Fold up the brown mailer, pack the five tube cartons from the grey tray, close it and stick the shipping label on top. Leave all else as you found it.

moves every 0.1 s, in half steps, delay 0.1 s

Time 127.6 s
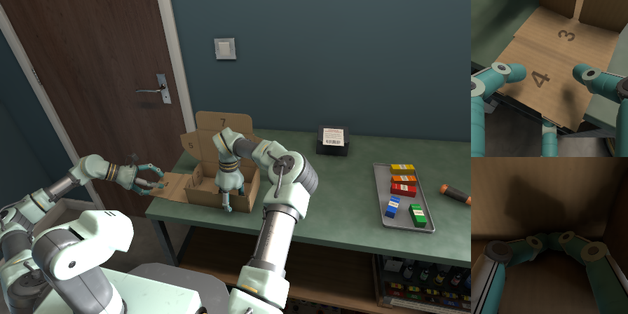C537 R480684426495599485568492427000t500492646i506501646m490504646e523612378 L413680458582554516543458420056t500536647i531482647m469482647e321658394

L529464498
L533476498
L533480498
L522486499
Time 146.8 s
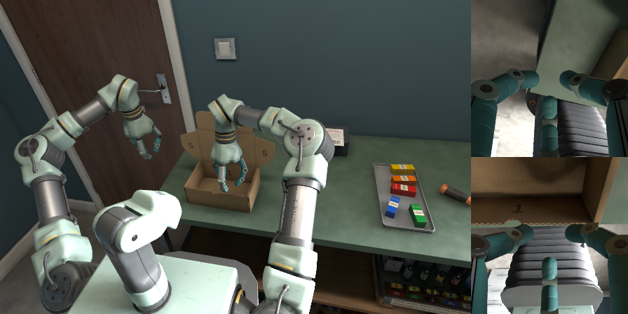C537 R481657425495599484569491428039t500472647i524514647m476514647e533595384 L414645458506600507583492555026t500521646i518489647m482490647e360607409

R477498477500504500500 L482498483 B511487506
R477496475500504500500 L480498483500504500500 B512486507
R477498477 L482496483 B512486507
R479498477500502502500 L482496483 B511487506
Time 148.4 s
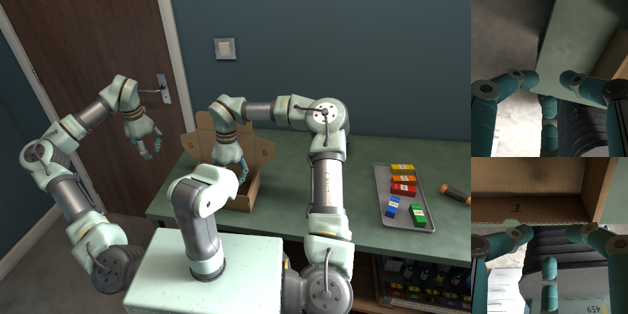C537 R482657425495598483569491428039t500472647i524514647m476514647e548593403 L414645458505600507583492555026t500521646i518489647m482490647e365609406

R490498487 L491498491500502500500 B506493504
R490498487500502500500 L491496491 B505494503
R489498488 L491496491500502500500 B505494503
R491496489 L493496491 B504495502
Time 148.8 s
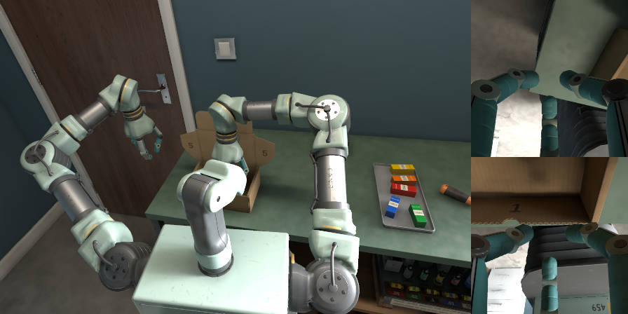C537 R482657425495598483569491428039t500472647i524514647m476514647e548593405 L414645458505600507583492555026t500521646i518489647m482490647e366610405

R495496491 L497498494 B504496502
R497498492 L497498494 B503497501
R497498494 B502497501
hold
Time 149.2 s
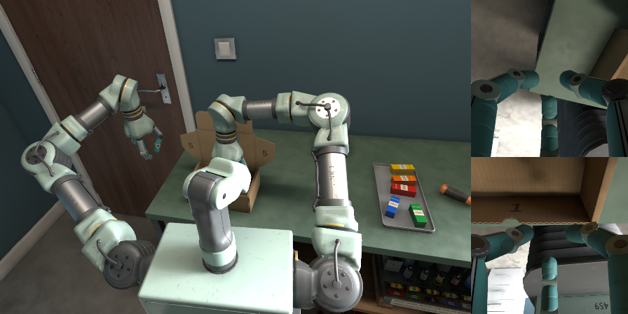C537 R482657425495598483569491428039t500472647i524514647m476514647e549593407 L414645458505600507583492555026t500521646i518489647m482490647e367610405

hold
hold
hold
hold
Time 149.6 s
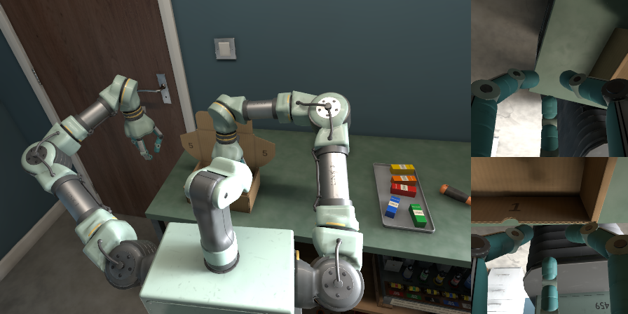C537 R482657425495598483569491428039t500472647i524514647m476514647e549593407 L415645458505600507583492555026t500521646i518489647m482490647e367610405

hold
R525498495500516500500t500495500i504503500m495503500
R547498492500530498500t500494500i505503500m494503500
R564496492502542498500m495503500
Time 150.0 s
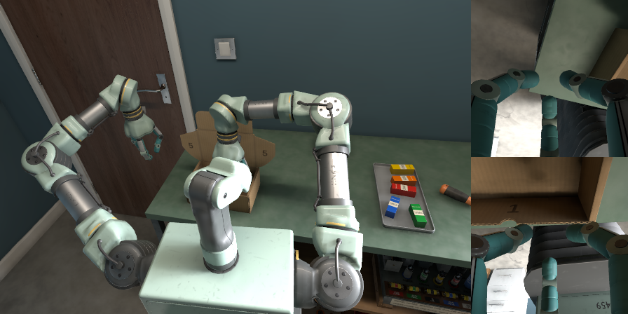C537 R485657424494598484563491423046t500469647i526515647m473515647e553593406 L414645458505600507583492555026t500521646i518489647m482490647e367610405

R564496490502544498500
R564496490502544498500
R562498490500544498500
R564498492500542498500
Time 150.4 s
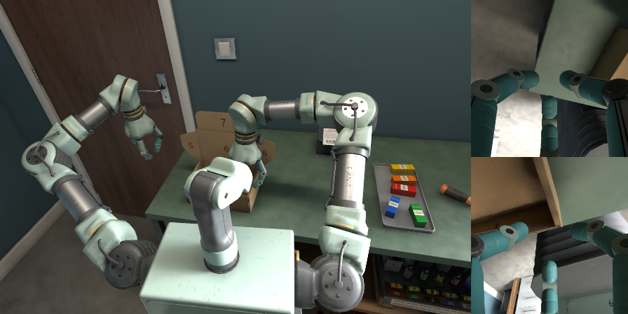C537 R497657423491599487539491408051t500466647i529517647m471517647e566592401 L415645458505600507583492555026t500521646i518489647m482490647e367610405

R564498492500542498500
R564498492502542498500
R564498490502544498500
R564498490502544498500
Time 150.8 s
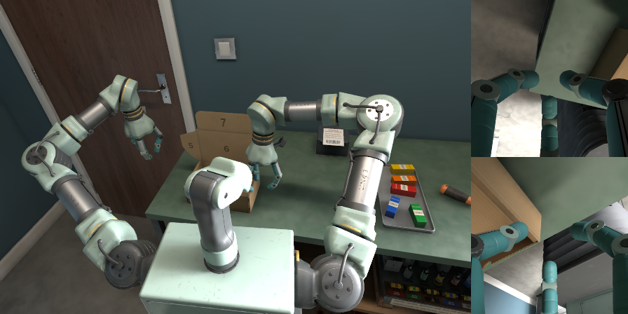C537 R508657422489599490512492401051t500466647i529517647m471517647e577592396 L415645458505600507583492555026t500521646i518489647m482490647e367610405

R564498492500544498500
R564498492500542498500
R564498492500542498500
R564498492500544498500
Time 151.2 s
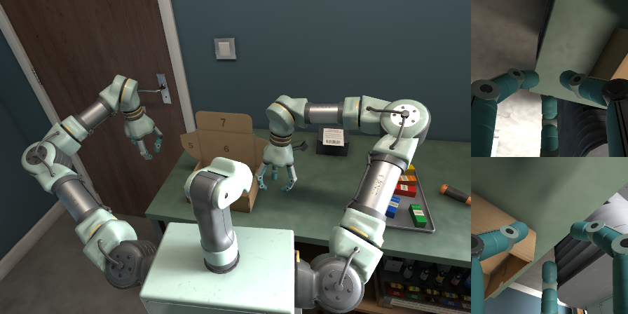C537 R520657421488599494484492402051t500466647i529517647m471517647e587593389 L415645458505600507583492555026t500521646i518489647m482490647e367610405

R562500492500544498500e542500459
R562500492502544498500e540500459
R562500492502542498500
R564500492502542498500
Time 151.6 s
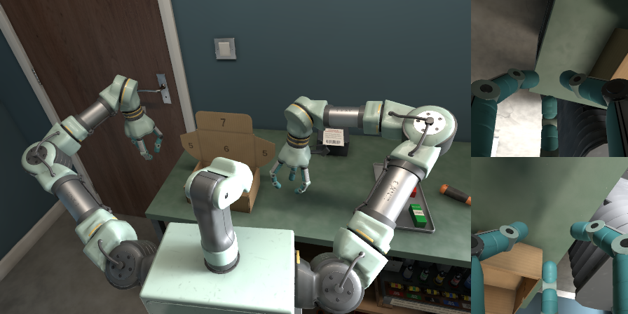C537 R531658420487599499457493410051t500466647i529517647m471517647e596593380 L415645458505600507583492555026t500521646i518489647m482490647e367610405

R564502492500542498500
R563500494501544496500
R561500494501544496500
R561500494500544498500
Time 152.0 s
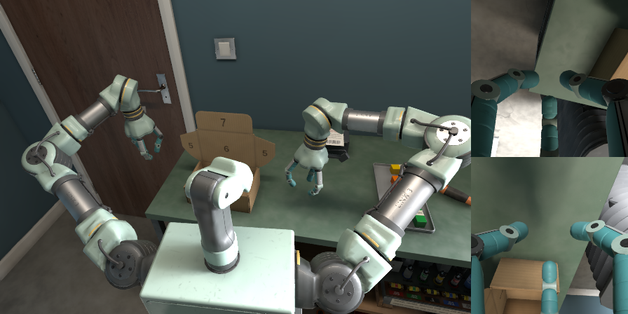C537 R543658419489599502434494425051t500466647i529517647m471517647e603595373 L415645458505600507583492555026t500521646i518489647m482490647e367610405

R562502492500542498500
R564502492502542498500
R562502492503544496500
R561500494502544498500
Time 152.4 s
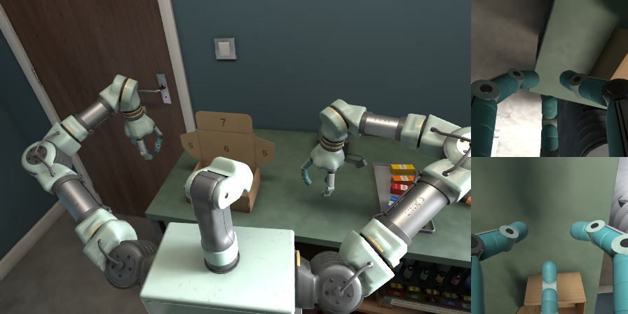C537 R554659419491599506416496446051t500466647i529517647m471517647e609598365 L415645458505600507583492555026t500521646i518489647m482490647e367610405

R561500494500544498500
R561500494500542498500
R561502494501542496500
R561502494501542496500
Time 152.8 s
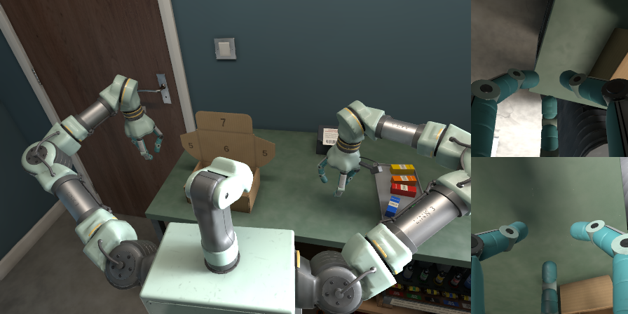C537 R566659418494599508404497471051t500466647i529517647m471517647e614601358 L415645458505600507583492555026t500521646i518489647m482490647e367610405

R561500494500544498500e522526475
R561500494502544498500
R561502494502544498500e521532479
R559502494500544498500e519532482
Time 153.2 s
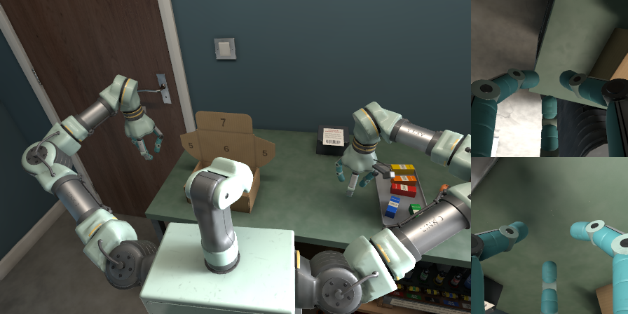C537 R577660417498599510400498499051t500466647i529517647m471517647e618606353 L415645458505600507583492555026t500521646i518489647m482490647e367610405

R559504494500544498500
R559506494500544498500
R561508494501542496500
R572514493501542496500e517532480
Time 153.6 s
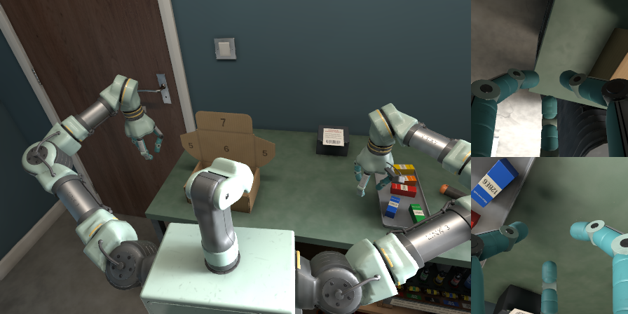C537 R587661416501599511403498524051t500466647i529517647m471517647e621611350 L415645458505600507583492555026t500521646i518489647m482490647e367610405

R582520493503542496500e519540478
R586528491502544498500
R582528493500542498500
R555520493500528498500
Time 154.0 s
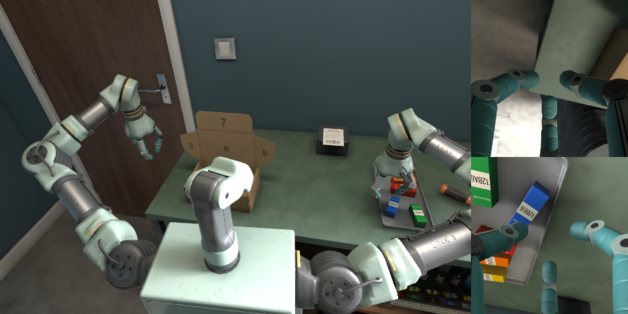C537 R604666415506599510415499552051t500466647i529517647m471517647e625619344 L415645458505600507583492555026t500521646i518489647m482490647e367610405

R525508495
hold
hold
R498496498500500500500
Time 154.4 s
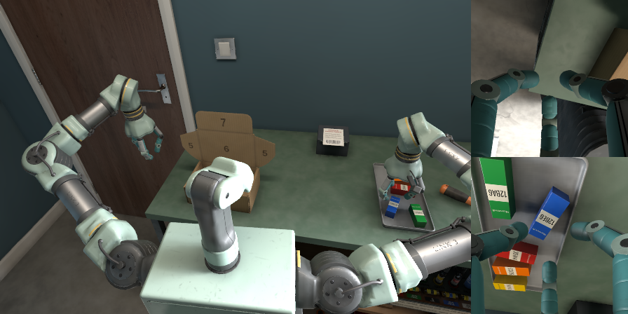C537 R607668415507599510418500557051t500466647i529517647m471517647e625620343 L415645458505600507583492555026t500521646i518489647m482490647e367610405

R500502500
R502526500
R506554503500498500500
R504570501
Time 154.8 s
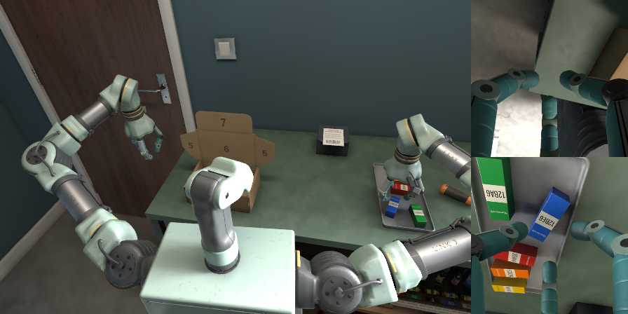C537 R608671415507599510418500557051t500466647i529517647m471517647e625621343 L415645458505600507583492555026t500521646i518489647m482490647e367610405

R502564498
R500540498
hold
R498502498
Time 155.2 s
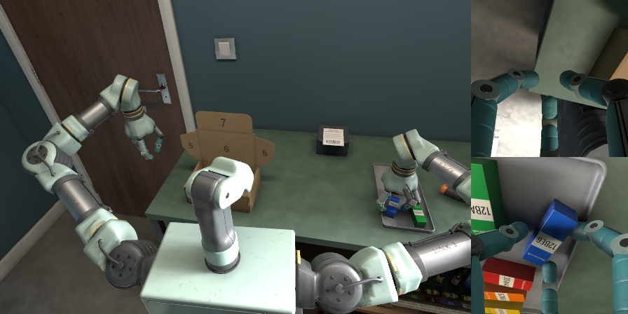C537 R608681415507599510417500556050t500466647i527515646m471517647e626626343 L415645458505600507583492555026t500521646i518489647m482490647e367610405

Rt500504500i498499501m504498500
Rt500505500i497499501m505497500
Rt500505500i497499501
Rt500505500i496499500m505497500
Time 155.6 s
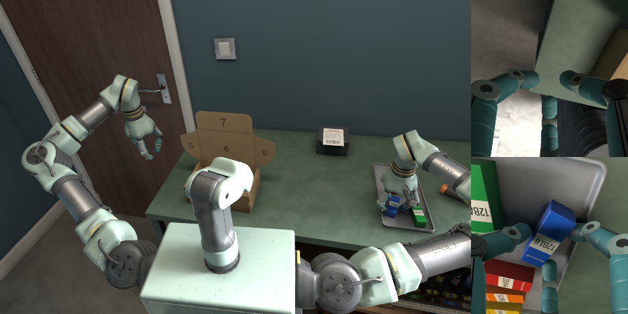C537 R608682415507599510417500556042t500471646i525514647m475515647e627626343 L415645458505600507583492555026t500521646i518489647m482490647e367610405

Rt500505500i495498500m505497500
Rt500505500i495497500m505497500
Rt500499500i500499500m505497500
Rt500503499i497498499m503498499
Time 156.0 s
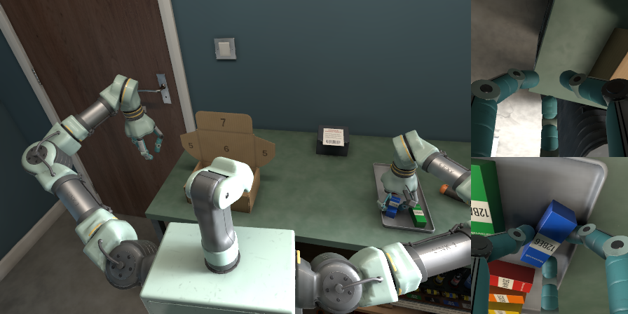C537 R608681415507599510417500556035t500474647i522513647m478513647e627626343 L415645458505600507583492555026t500521646i518489647m482490647e367610405

Rt500507498i493495497m506496497
Rt500511496i489493495m510494494
hold
Rt500511496m509493496
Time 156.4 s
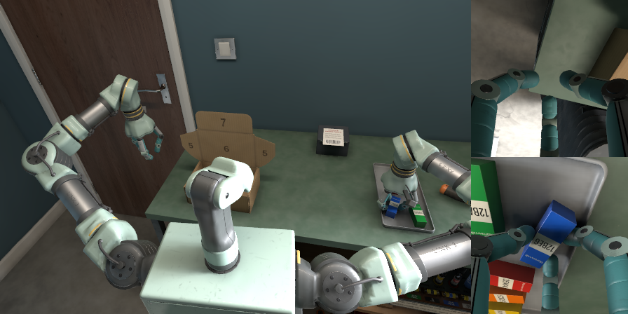C537 R608681415507599510417500556029t500475647i518512646m483512645e627626343 L415645458505600507583492555026t500521646i518489647m482490647e367610405

Ri493494496
hold
hold
hold
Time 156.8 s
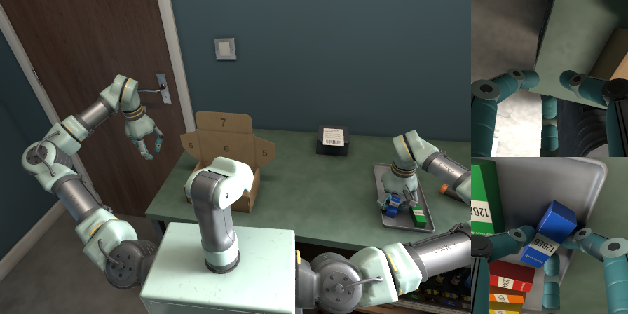C537 R608681415507599510417500556026t500475647i515512644m485512645e627626343 L415645458505600507583492555026t500521646i518489647m482490647e367610405

Ri495493498 L498498498
R498496500 L496498497
hold
hold
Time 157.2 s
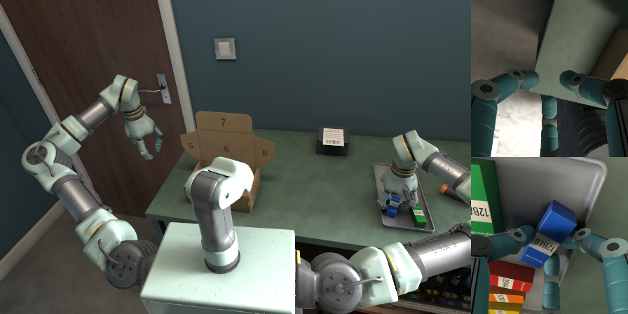C537 R608681416507599510417500556026t500475647i515512645m485512645e626626343 L415645458505600507583492555026t500521646i518489647m482490647e366610405

hold
R498450498
R494404499500498500500
R473378502500494500500
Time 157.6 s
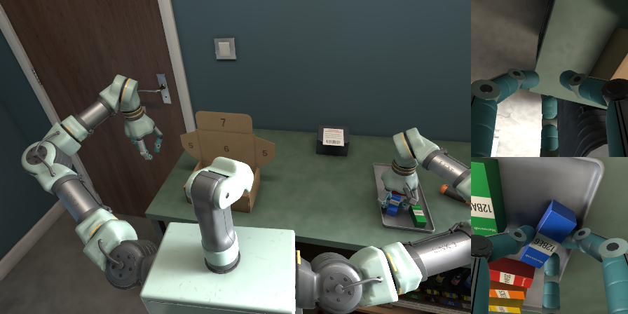C537 R608677416507599510417500556026t500475647i515512645m485512645e626626343 L415645458505600507583492555026t500521646i518489647m482490647e366610405

R447390505500492500500
R412426510500492500500
R387460513500492500500
R373486515500492500500e467456566
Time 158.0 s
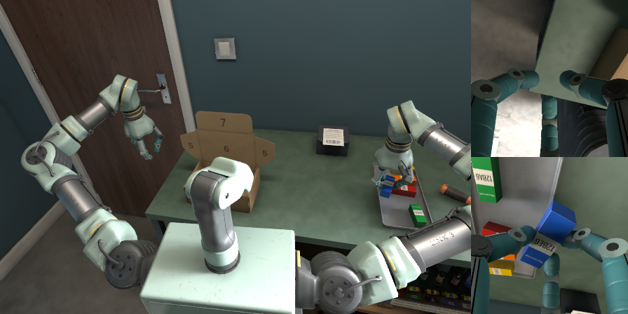C537 R597659417506599511415500552026t500475647i515512645m485512645e623616347 L415645457505600507583492555026t500521646i518489647m482490647e366610405

R369492517500492500500
R369494517500492500500
R369494515500492502500
R369494515500492502500
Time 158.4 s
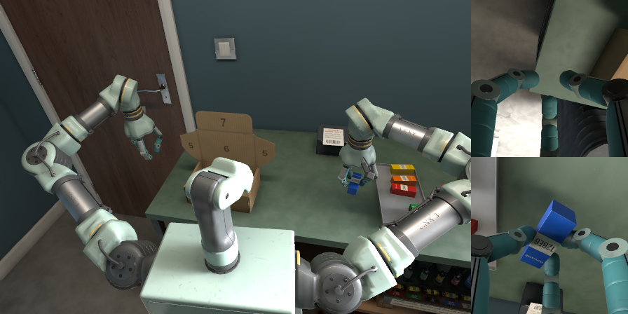C537 R570658421507599511412501547026t500475647i515512645m485512645e614606364 L414645458505600507583492555026t500521646i518489647m482490647e367610405

R369494517500492502500i494494496
R369494517500492500500
R371494517502492502500e420470586
R371494517502492502500
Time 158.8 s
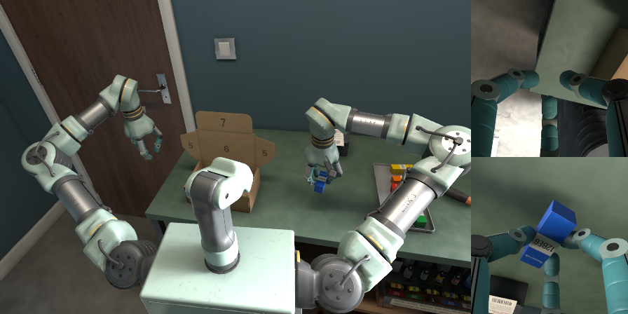C537 R546657425506599511410501543026t500475647i514512645m485512645e602600380 L414645458505600507583492555026t500521646i518489647m482490647e367610405

R371494517502492502500
R370498521500492502500
R373500525500492500500
R375504532500494502500i496493498
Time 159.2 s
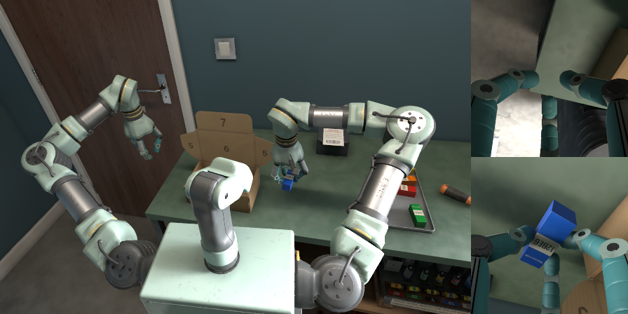C537 R522657429505599511408501538026t500475647i514512644m485512645e583597395 L414645458505600507583492555026t500521646i518489647m482490647e367610405

R376506534500494502500
R376508536500494502500
R376508536502494500500
R376510536502494500500i495494497
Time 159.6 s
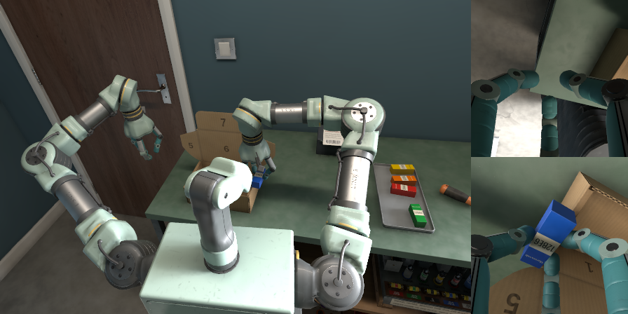C537 R498659436505599511406501535026t500475647i515512645m485512645e562597406 L414645458505600507583492555026t500521646i518489647m482490647e367610405

R376508536502494500500
R378508536502494502500
R378508536502494502500
R378508536502492502500
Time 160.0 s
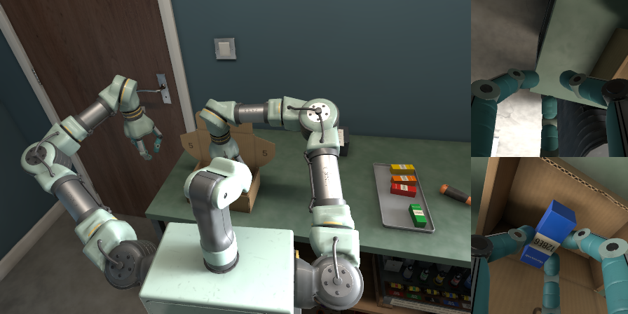C537 R475661443504599511405501532026t500475647i515512645m485512645e539599412 L414645458505600507583492555026t500521646i518489647m482490647e367610405

R385508533
R422504522502496500500
hold
R496496501
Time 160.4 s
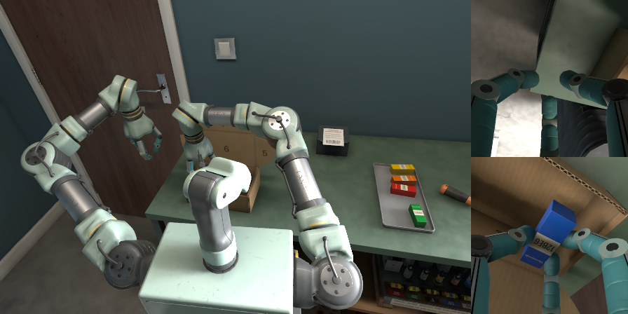C537 R459662448504599511404501529026t500475647i515512645m485512645e521603412 L414645458506600507583492555026t500521646i518489647m482490647e367610405

R504496499
hold
hold
hold
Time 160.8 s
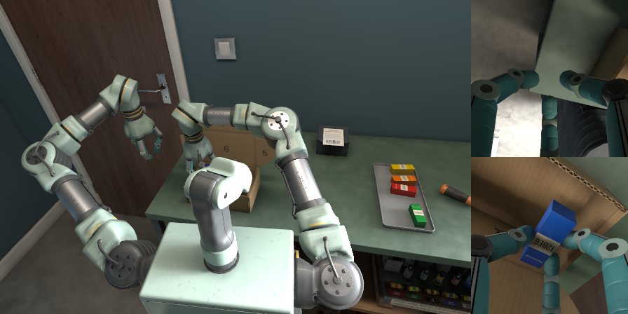C537 R459662448504599512404500529026t500475647i515512645m485512645e521603412 L414645458505600507583492555026t500521646i518489647m482490647e367610405

R503498496 L500498498
hold
R504498497
hold
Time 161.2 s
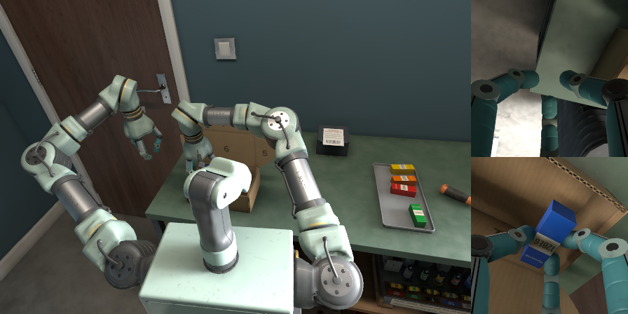C537 R459662448504599512404500529026t500475647i515512645m485512645e521603412 L414645458505600507583492555026t500521646i518489647m482490647e367610405

hold
hold
R504528497
R506560497
R506584499
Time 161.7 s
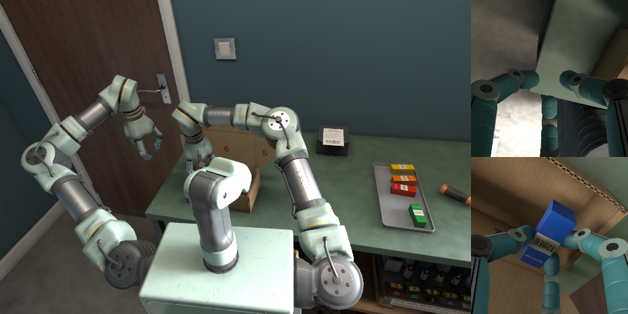C537 R460665448504599512404500529026t500475647i515512645m485512645e522605413 L414645458505600507583492555026t500521646i518489647m482490647e367610405

R504584499
R502568498
R501546496t500508498i496495498m504495498
R503520496t500503499i499498499m501498499
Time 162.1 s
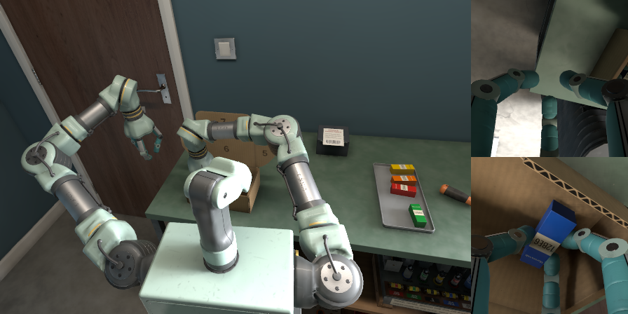C537 R460680449504599512404500529026t500475647i515512645m485512645e523613417 L414645458505600507583492555026t500521646i518489647m482490647e367610405

R503506496t500499500i501500500m499500500
Rt500498499i502501500m498501500
Rt500497499i503502500m497502500
Rt500496500i504502500m496502500
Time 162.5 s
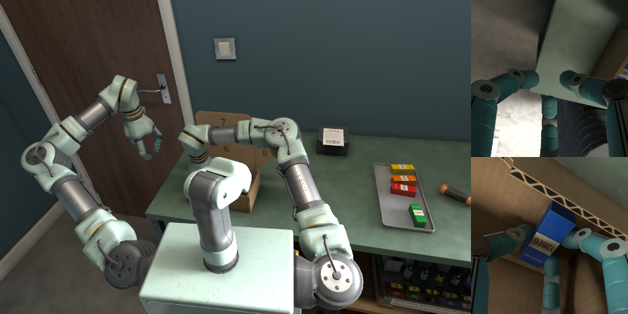C537 R460682448504599512404500529030t500472647i516513645m484513645e524614417 L414645458505600507583492555026t500521646i518489647m482490647e367610405

Rt500496500i508503501m492503501
Rt500499500i508502501m493502501
Rm494501501
Ri504500501
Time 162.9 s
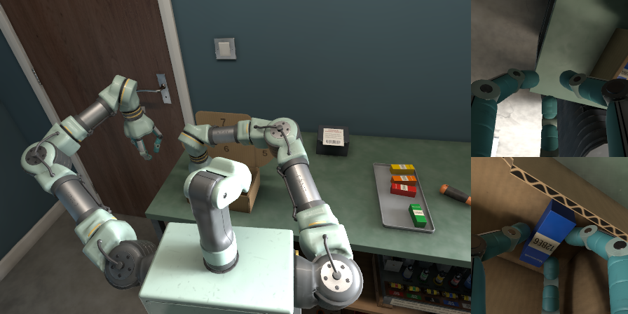C537 R460682448504599512404500529041t500469647i522515646m478515646e524614417 L414645458505600507583492555026t500521646i518489647m482490647e367610405

Rm498500501
hold
hold
Rm499500500
hold
L504496497
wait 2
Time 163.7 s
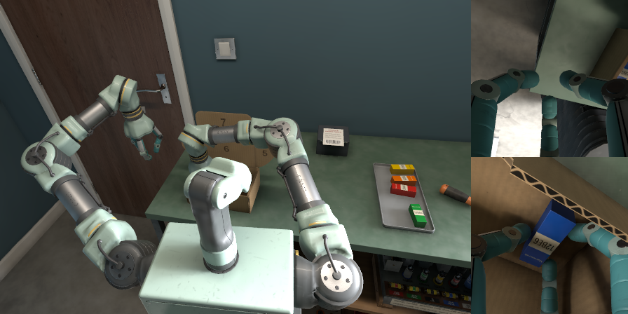C537 R460682448504599512404500529045t500469646i526515647m474515647e524614417 L414645458505600507583492555026t500521646i518489647m482490647e367610405

hold
R502452498 L502496498
R504406497t500497500i503502500m497501500
R515376494500502500500
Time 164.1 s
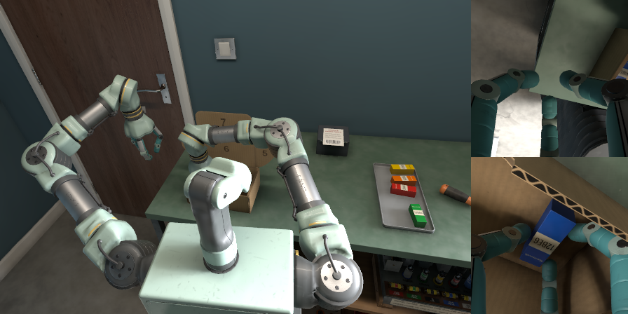C537 R460678449504599512404500529045t500469646i526515647m473515647e523609415 L415645458505600507583492555026t500521646i518489647m482490647e367610405

R532384486500506500500
R566416477500518500500m499501500
R595450468500530500500
R616478463500536500500
